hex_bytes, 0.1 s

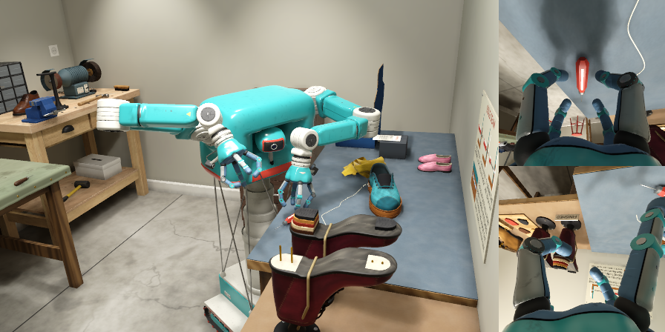R -32 458 1061, 46 77 -44, 88 -33 34, 40, tips 0 -27 111, 96 0 109, 0 26 111, -96 0 109. L 108 615 1221, -18 96 -22, 98 20 3, 55, tips 0 35 123, 34 0 123, 0 -34 123, -34 0 123. Base. Camera 668, -2 36 93, 100 6 0

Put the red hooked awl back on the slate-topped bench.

800800800800800800AF480080080080080080080080080080080080080F7E370B800800800901800800800800800800800800800800800800800800800
